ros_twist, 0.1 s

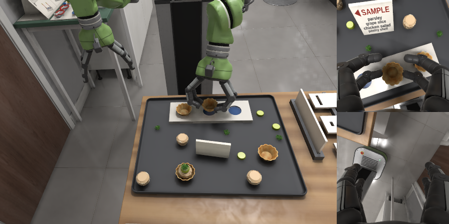R 400 -216 987, 0 0 -100, 42 -91 0, 126, tips 18 -74 147, 18 74 147, -18 74 147, -18 -74 147. L 507 98 924, 46 -13 -88, -27 -96 0, 38, tips 18 27 130, 18 -27 131, -18 -28 131, -18 28 131. Base. Camera 961 86 1413, -66 -15 -73, -12 99 -10

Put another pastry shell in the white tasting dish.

right_twist: {linear: {x: 0.000, y: 0.000, z: 0.000}, angular: {x: 0.00, y: 0.00, z: 0.00}}
right_gripper: {position: 0.126}
right_thumb: {thumb_x: 0.000, thumb_y: 0.000, thumb_z: 0.000}
right_index: {index_x: 0.000, index_y: 0.000, index_z: 0.000}
right_middle: {middle_x: 0.000, middle_y: 0.000, middle_z: 0.000}
right_ring: {ring_x: 0.000, ring_y: 0.000, ring_z: 0.000}
left_twist: {linear: {x: -0.004, y: 0.000, z: -0.044}, angular: {x: 0.00, y: 0.00, z: 0.00}}
left_gripper: {position: 0.038}
left_thumb: {thumb_x: 0.000, thumb_y: 0.000, thumb_z: 0.000}
left_index: {index_x: 0.000, index_y: 0.000, index_z: 0.000}
left_middle: {middle_x: 0.000, middle_y: 0.000, middle_z: 0.000}
left_ring: {ring_x: 0.000, ring_y: 0.000, ring_z: 0.000}
cmd_vel: {linear: {x: 0.000, y: 0.000}, angular: {z: 0.00}}
